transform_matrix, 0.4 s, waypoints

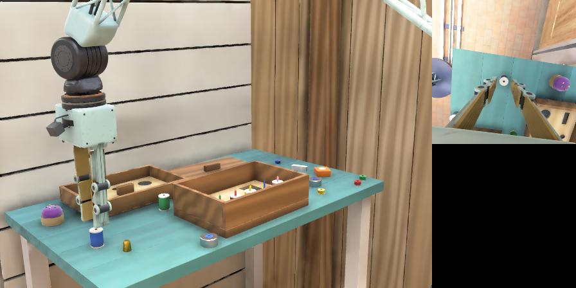R 722 -418 81, 0 0 -100, 67 -75 0, 45. Base. Camera 442 604 484, 1 -97 -24, -100 0 -2
matrix: 0.746 0.665 -0.004 0.722 0.665 -0.746 -0.002 -0.418 -0.004 -0.001 -1.000 0.081; gripper: 0.045
base: 0.000 0.000 0.000

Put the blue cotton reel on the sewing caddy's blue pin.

matrix: 0.747 0.665 -0.001 0.721 0.665 -0.747 -0.001 -0.419 -0.002 0.000 -1.000 0.040
